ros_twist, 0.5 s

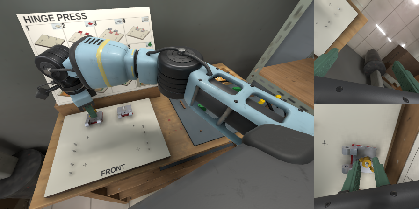R 568 78 54, 0 0 -100, 97 25 0, 25. L 399 308 241, -1 0 -100, -42 91 0, 110. Base. Head -25 48. Camera 200 -33 418, 61 -28 -74, -42 -91 0

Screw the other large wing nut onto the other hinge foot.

right_twist: {linear: {x: -0.020, y: -0.132, z: 0.059}, angular: {x: -0.01, y: 0.00, z: -0.38}}
right_gripper: {position: 0.025}
left_twist: {linear: {x: 0.000, y: 0.000, z: 0.000}, angular: {x: 0.00, y: 0.00, z: 0.00}}
left_gripper: {position: 0.110}
cmd_vel: {linear: {x: 0.000, y: 0.000}, angular: {z: 0.000}}
head: {pan: 0.00, tilt: 0.00}
